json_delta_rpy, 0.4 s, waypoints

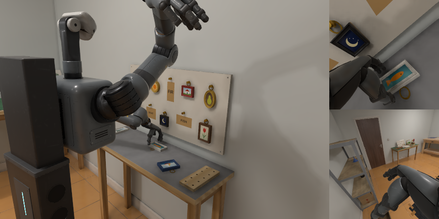R 88 -460 662, 45 -54 -71, -78 -63 -1, 96, tips 17 -10 123, 29 104 124, 6 104 124, -13 40 66. L 612 41 35, 0 1 -100, -98 20 0, 73, tips 17 -2 124, 28 -92 125, 6 -92 124, -13 -41 67. Base. Camera -431 -726 596, 80 54 -26, 56 -83 2

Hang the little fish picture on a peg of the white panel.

{"right": {"position": {"x": -0.1, "y": -0.1, "z": 0.0}, "thumb": {"thumb_x": 0.1, "thumb_y": -0.2, "thumb_z": 0.5}, "index": {"index_x": -0.3, "index_y": 0.1, "index_z": 0.0}, "middle": {"middle_x": 0.0, "middle_y": 0.1, "middle_z": 0.0}, "ring": {"ring_x": 0.0, "ring_y": 0.0, "ring_z": 0.1}}, "left": {"position": {"x": 1.8, "y": -0.2, "z": -17.2}, "rotation": {"roll": 0.3, "pitch": 0.0, "yaw": -0.3}, "thumb": {"thumb_x": 0.1, "thumb_y": 0.3, "thumb_z": 0.0}, "index": {"index_x": -0.1, "index_y": -0.4, "index_z": 0.0}, "middle": {"middle_x": 0.0, "middle_y": 0.6, "middle_z": 0.0}, "ring": {"ring_x": 0.0, "ring_y": -0.1, "ring_z": 0.0}}}
